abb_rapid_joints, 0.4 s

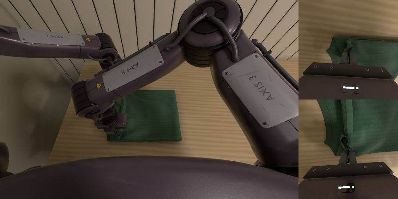R joints 105 -20 -112 93 -65 14 23, 305 136 60, 1 -6 -100, 0 -100 6, 6. L joints 105 28 -125 94 -58 13 -25, 505 139 53, 0 -6 -100, 0 -100 6, 5. Torso joints 705. Base. Head 0 58. Camera 125 2 601, 53 0 -85, 0 -100 0
T_ROB_R: MoveAbsJ [105.2,-20.2,-112.3,93.1,-65.3,13.6,22.6], vmax, fine, tool0;
T_ROB_R: g_MoveTo 6.3;
T_ROB_L: MoveAbsJ [105.5,28.5,-125.3,94.1,-58.0,13.0,-25.0], vmax, fine, tool0;
T_ROB_L: g_MoveTo 4.7;
Set_torso [704.7];
Set_base [0.0,0.0,0.0];
Set_head [-0.1,58.0];

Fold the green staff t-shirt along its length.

T_ROB_R: MoveAbsJ [105.3,-17.2,-112.5,96.9,-65.2,12.3,23.1], vmax, fine, tool0;
T_ROB_R: g_MoveTo 6.9;
T_ROB_L: MoveAbsJ [104.8,26.3,-124.1,93.3,-58.3,13.0,-23.4], vmax, fine, tool0;
T_ROB_L: g_MoveTo 0.0;
Set_base [0.1,15.4,0.0];
Set_head [-0.3,57.9];
